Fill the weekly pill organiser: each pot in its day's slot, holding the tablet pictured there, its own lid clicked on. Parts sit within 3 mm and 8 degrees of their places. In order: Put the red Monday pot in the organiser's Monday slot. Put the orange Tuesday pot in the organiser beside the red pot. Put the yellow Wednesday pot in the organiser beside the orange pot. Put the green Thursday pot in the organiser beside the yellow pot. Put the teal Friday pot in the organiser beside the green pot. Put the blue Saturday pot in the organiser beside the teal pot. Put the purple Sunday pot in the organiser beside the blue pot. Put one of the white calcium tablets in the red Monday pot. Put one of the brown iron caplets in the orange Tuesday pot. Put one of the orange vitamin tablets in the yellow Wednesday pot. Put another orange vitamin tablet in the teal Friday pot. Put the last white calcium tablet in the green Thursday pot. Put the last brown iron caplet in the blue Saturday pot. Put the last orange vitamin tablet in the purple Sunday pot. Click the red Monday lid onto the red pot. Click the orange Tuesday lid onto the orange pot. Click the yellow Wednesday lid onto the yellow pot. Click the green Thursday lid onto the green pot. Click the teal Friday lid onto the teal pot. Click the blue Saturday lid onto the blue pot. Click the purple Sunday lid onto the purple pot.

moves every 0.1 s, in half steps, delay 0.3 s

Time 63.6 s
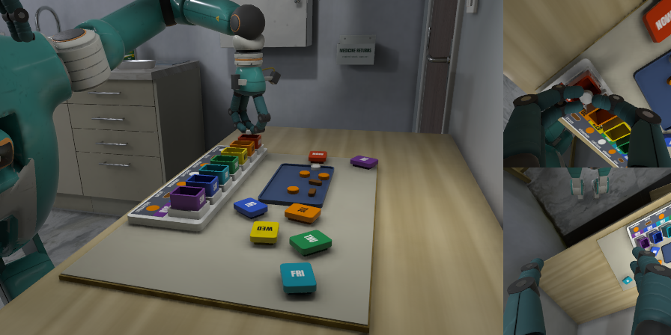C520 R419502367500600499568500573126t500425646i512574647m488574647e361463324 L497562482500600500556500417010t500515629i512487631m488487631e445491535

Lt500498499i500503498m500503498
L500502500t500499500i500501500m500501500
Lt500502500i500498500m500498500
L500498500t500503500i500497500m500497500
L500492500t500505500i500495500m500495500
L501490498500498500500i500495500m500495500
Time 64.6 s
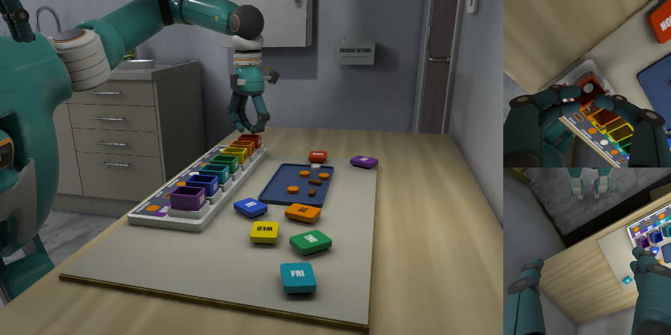C520 R419502366500600499568500573126t500425646i512574647m488574647e361463324 L496561483500600500556500417019t500519629i512483631m488483631e445491535

L551500422500424500500e579506449
L551498422500422500500
L551498422500422500500
L551500422500422500500
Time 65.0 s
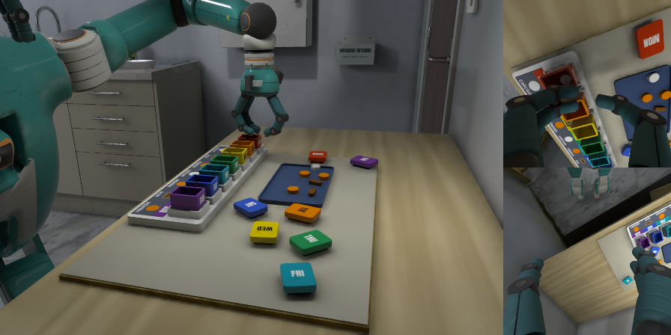C520 R419502366500600499568500573126t500425646i512574647m488574647e361463324 L504561472500600500582500443021t500520629i512481631m488481631e457492528

L551500422500422500500
L551502422500422500500
L551514422500424500500
L549530427500430500500e548520425
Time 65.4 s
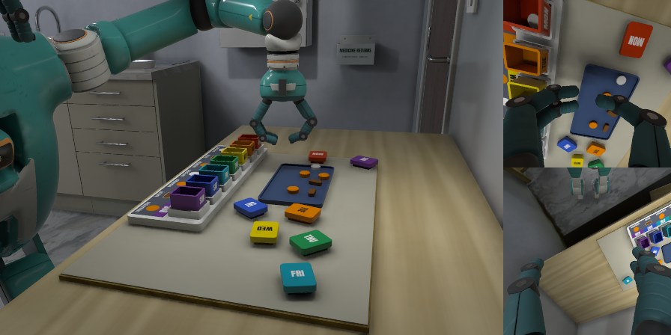C520 R419502366500600499568500573126t500425646i512574647m488574647e361463324 L515561455500600500600500497021t500520629i512481631m488481631e473495515

L532542453500452500500
L514542479499478498500
L503528497499492498500
hold
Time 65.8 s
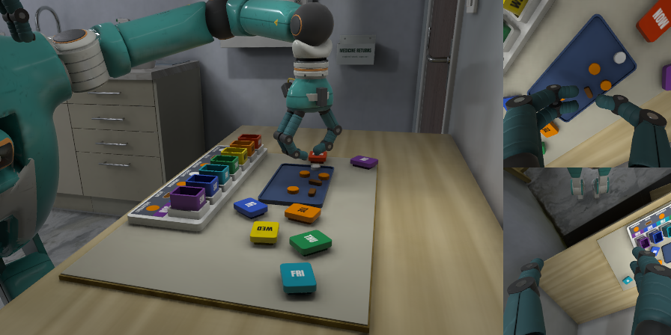C520 R419502366500600499568500573126t500425646i512574647m488574647e361462324 L526565438499600500586501550021t500520629i512481631m488481631e485500499

L500500500
hold
L500502500
L501510502
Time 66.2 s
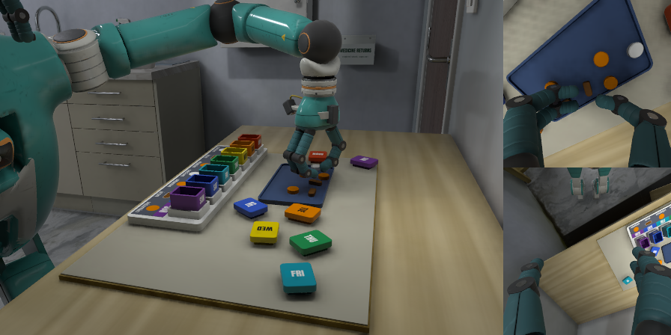C520 R419502367500600499568500573126t500425646i512574647m488574647e361462324 L528570435500600500581500559021t500520629i512481631m488481631e486501496

L501520504
L501524502
L500520500
hold
hold
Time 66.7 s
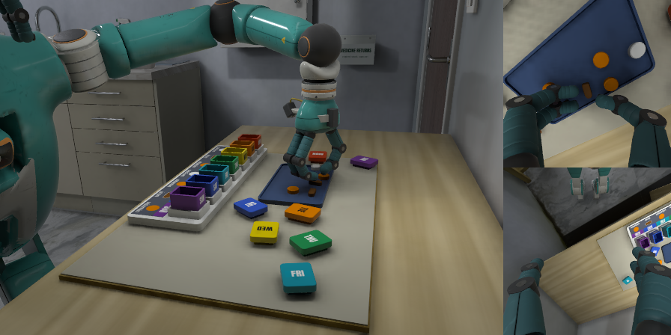C520 R419502366500600499568500573126t500425646i512574647m488574647e361462324 L528572436500600500581500559021t500520629i512481631m488481631e486502496

L500500500
hold
Lt500494500i500505499m500505499
hold
Lt500494500i500505500m500506500
